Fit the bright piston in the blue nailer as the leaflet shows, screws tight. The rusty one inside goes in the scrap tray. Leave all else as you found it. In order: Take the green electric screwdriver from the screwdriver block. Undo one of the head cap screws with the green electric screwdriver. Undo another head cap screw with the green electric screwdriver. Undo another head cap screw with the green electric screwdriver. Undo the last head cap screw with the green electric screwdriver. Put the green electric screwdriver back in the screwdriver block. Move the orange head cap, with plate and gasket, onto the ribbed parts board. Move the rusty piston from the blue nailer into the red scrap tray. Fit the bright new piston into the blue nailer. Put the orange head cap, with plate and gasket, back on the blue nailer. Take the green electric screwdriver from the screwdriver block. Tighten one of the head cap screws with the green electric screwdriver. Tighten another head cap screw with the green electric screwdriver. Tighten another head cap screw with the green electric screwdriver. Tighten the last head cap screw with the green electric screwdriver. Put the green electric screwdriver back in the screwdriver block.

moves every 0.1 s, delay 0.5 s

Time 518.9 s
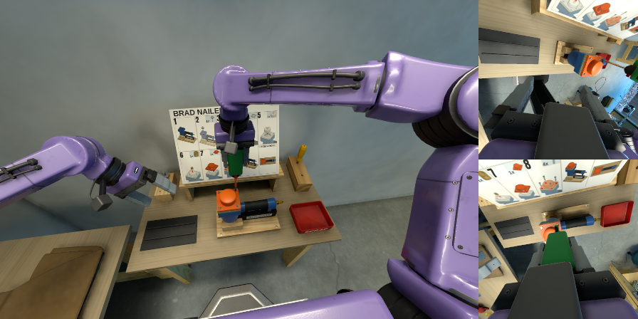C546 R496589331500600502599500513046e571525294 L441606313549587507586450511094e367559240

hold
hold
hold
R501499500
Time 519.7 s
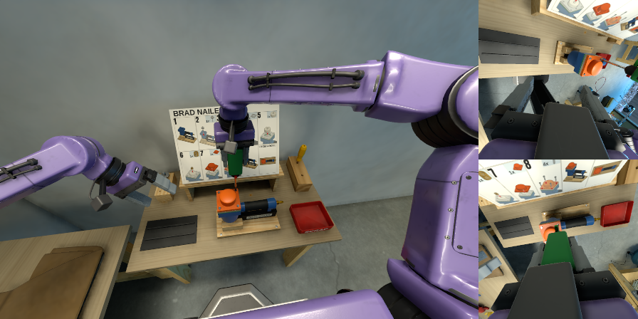C547 R496589331500600501599500513046e571525294 L441606313549587507586450511094e367559240

R459489493e464498502
R461504494e467503505
R470515497e475506506
R483520499e487506506
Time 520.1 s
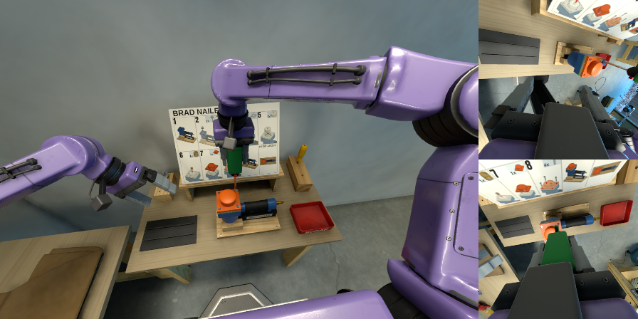C547 R495586330500600500599500513046e570524292 L441607313549587506586450512094e367559239

R493519499e495506506
R499517499
R501514499
hold
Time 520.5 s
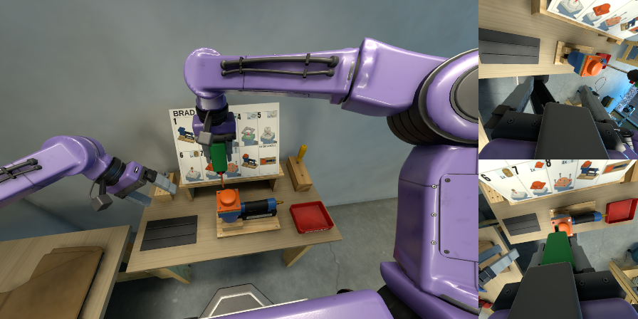C547 R483584329501600500599499513046e559523294 L441607313549587507586450512094e368559239

hold
R500507500
hold
hold
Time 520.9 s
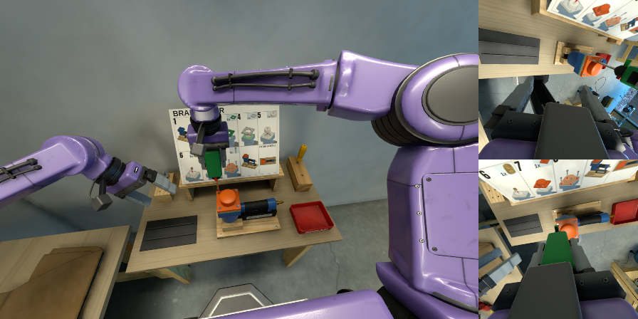C547 R480589329500600500599500513046e557525295 L441606313549587507586450512094e367559239

hold
hold
R500507500
hold
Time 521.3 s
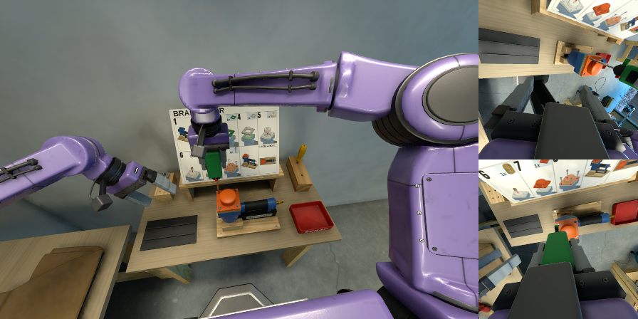C547 R480590329500600501599500513046e557525296 L441607313549587507586450512094e367559240

R500508500
hold
R501509500
hold
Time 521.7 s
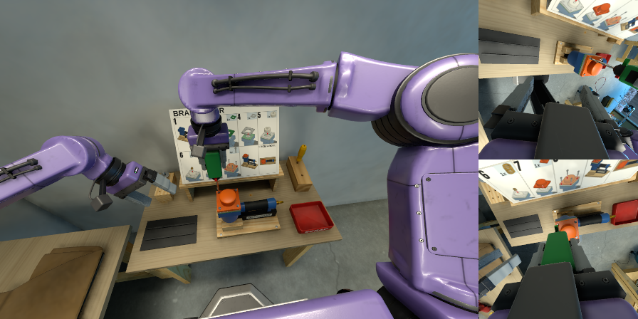C547 R480590329500600501599500513046e557525296 L441607313549587507586450512094e367559240

R500509501499500500500
R500509501
R500509501
hold
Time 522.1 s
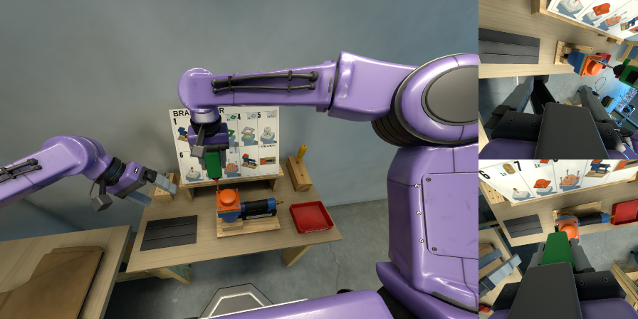C547 R480590329500600501599500513046e557525296 L441606313549587507586450511094e367559240

hold
R500509501
hold
R500509501
